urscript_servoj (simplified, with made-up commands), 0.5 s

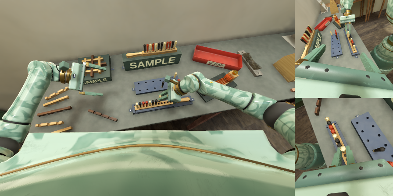R joints 36 41 -68 101 -127 58 -55, 375 -82 105, 7 59 -81, 100 -8 3, 14. L joints 9 40 -9 100 130 -94 109, 390 208 241, 8 -89 -44, -92 11 -38, 110. Torso joints 511. Camera 85 0 678, 45 -1 -90, -1 -100 0
right: servoj([0.6282, 0.7090, -1.1851, 1.7615, -2.2192, 1.0115, -0.9635])
right: rq_move(222)
left: servoj([0.1602, 0.7063, -0.1547, 1.7440, 2.2731, -1.6333, 1.9108])
left: rq_move(0)
set_torso([0.511])

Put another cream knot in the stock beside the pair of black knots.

right: servoj([0.6116, 0.6998, -1.1931, 1.7403, -2.2191, 0.9887, -0.9818])
right: rq_move(227)
